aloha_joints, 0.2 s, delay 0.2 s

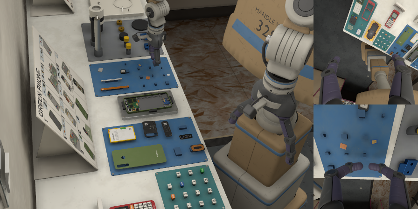R joints 22 94 -108 109 -4 -15 -150, 29 -535 28, -1 0 -100, -50 -87 1, 11, tips 0 -14 130, 0 14 131. L joints 129 11 -107 89 -82 38 -104, 386 136 417, 0 0 -100, 0 -100 0, 126, tips 0 75 146, 0 -74 147. Torso joints 597. Base. Camera 1002 403 1096, -53 -49 -69, -72 69 6
[2.251, 0.187, -1.872, 1.560, -1.424, 0.662, -1.821, 1.00, 0.000, 0.075, 0.146, 0.000, -0.074, 0.147, 0.381, 1.648, -1.877, 1.901, -0.077, -0.262, -2.622, 0.09, 0.000, -0.014, 0.130, 0.000, 0.014, 0.131, 0.597, 0.000, 0.000, 0.000]

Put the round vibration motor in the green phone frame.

[2.250, 0.187, -1.872, 1.560, -1.424, 0.662, -1.822, 1.00, 0.000, 0.075, 0.146, 0.000, -0.074, 0.147, 0.311, 1.627, -1.952, 1.828, 0.080, -0.200, -2.651, 0.09, 0.000, -0.014, 0.130, 0.000, 0.014, 0.131, 0.597, 0.000, 0.000, 0.000]
